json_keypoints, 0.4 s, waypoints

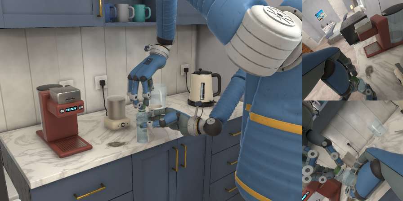R 671 135 95, 50 86 -14, 87 -50 0, 50, tips 27 34 198, 37 110 200, 7 111 200, -21 110 194. L 674 145 190, 0 0 -100, 21 -98 0, 22, tips 25 -48 198, 42 -96 200, 11 -97 200, -18 -69 90. Camera -302 845 545, 76 -59 -28, -61 -79 -1
{"right": {"points": [611.4, 32.7, 112.1, 640.5, 153.1, 95.3, 701.4, 117.8, 95.2], "thumb": [26.8, 34.2, 197.9], "index": [36.5, 110.5, 199.8], "middle": [6.8, 110.6, 199.5], "ring": [-21.4, 109.5, 193.5]}, "left": {"points": [673.9, 145.3, 310.4, 678.6, 124.5, 190.5, 669.8, 166.0, 190.4], "thumb": [25.4, -48.2, 198.5], "index": [42.0, -96.1, 199.7], "middle": [10.8, -96.9, 199.6], "ring": [-18.4, -68.9, 90.2]}}

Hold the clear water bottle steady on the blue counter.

{"right": {"points": [611.5, 32.6, 111.6, 646.9, 149.4, 94.7, 695.2, 121.4, 94.5], "thumb": [26.4, 53.4, 194.1], "index": [36.8, 99.6, 197.5], "middle": [7.0, 105.1, 198.1], "ring": [-21.9, 106.7, 192.7]}, "left": {"points": [675.1, 145.3, 304.6, 674.6, 131.6, 184.6, 675.7, 158.9, 184.6], "thumb": [26.3, -68.5, 193.3], "index": [40.0, -86.4, 196.7], "middle": [10.1, -87.2, 195.6], "ring": [-18.4, -68.5, 90.2]}}
